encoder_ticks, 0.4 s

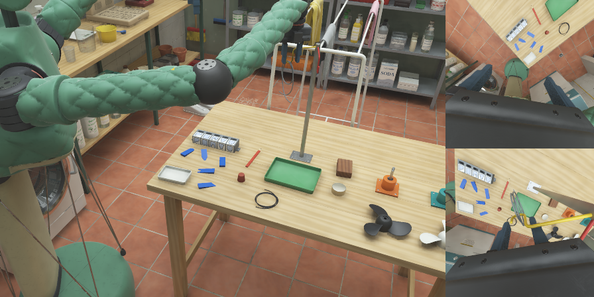R joints 99 20 -84 66 -86 101 -42, 960 -57 1267, 0 0 -100, 100 -1 0, 40. L joints 127 37 -95 108 -57 97 -108, 637 80 1438, 0 0 -100, 0 -100 0, 110. Torso joints 747. Camera 415 -1321 1850, 19 79 -59, 97 -23 1
3177,2273,1089,2798,1070,3199,1565,40,3493,2466,967,3272,1399,3155,816,110,747

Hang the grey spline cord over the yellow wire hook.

3212,2313,1101,2856,1100,3234,1591,40,3494,2466,967,3273,1399,3155,816,110,747
